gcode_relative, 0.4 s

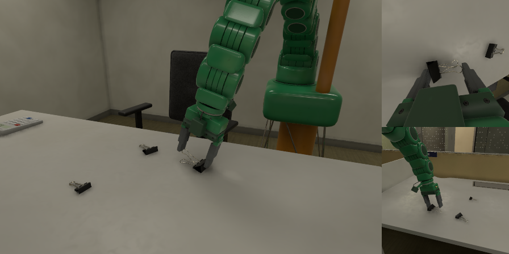R 293 682 786, 28 -5 -96, 94 -19 28, 74. Camera 109 1217 1084, 32 -87 -37, -94 -35 1

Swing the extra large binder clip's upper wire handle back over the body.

G91 G1 X-5.7 Y1.0 Z3.9 A-1.6 B-8.4 C0.1 S68.8
